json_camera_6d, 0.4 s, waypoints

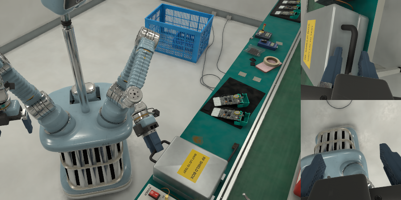R -475 107 926, -1 72 69, -98 13 -16, 94. L 24 187 1006, 44 89 -15, -49 37 79, 30. Camera 894, 1 -72 -69
{"right": {"position": [-0.475, 0.107, 0.926], "rotation": [0.209, 0.679, -0.703, -0.978, 0.135, -0.161], "gripper": 0.094}, "left": {"position": [0.024, 0.187, 1.006], "rotation": [-0.753, 0.269, -0.601, -0.493, 0.374, 0.785], "gripper": 0.030}}

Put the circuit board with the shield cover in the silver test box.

{"right": {"position": [-0.474, 0.106, 0.926], "rotation": [0.209, 0.679, -0.704, -0.978, 0.135, -0.161], "gripper": 0.094}, "left": {"position": [-0.006, 0.116, 1.007], "rotation": [-0.758, 0.273, -0.592, -0.483, 0.374, 0.791], "gripper": 0.071}}
